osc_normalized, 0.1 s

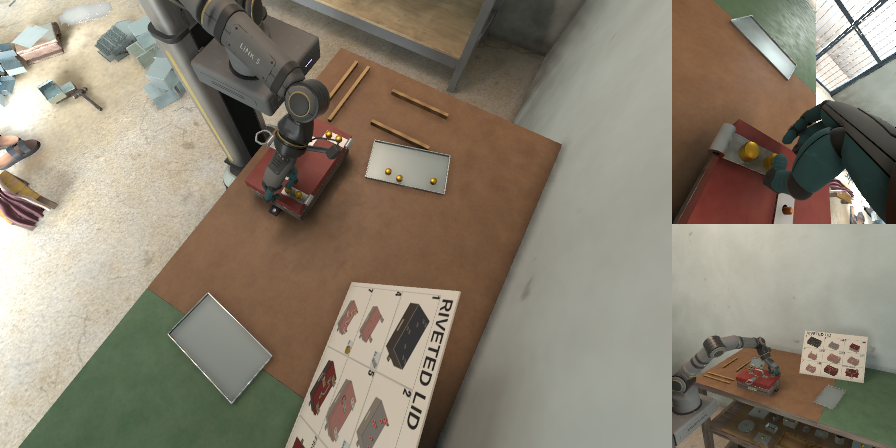R 415 -338 84, 0 -1 -100, -26 -97 1, 8, tips 14 25 87, 14 56 91, 5 36 62. Base. Camera 677 -536 702, -19 29 -94, 86 52 -1

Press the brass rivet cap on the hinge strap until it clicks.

[0.005, 0.004, 0.030, 0.000, 0.000, 0.000, 0.67, 0.000, 0.000, 0.000, 0.000, 0.000, 0.000, 0.000, 0.000, 0.000, 0.000, 0.000, 0.000]
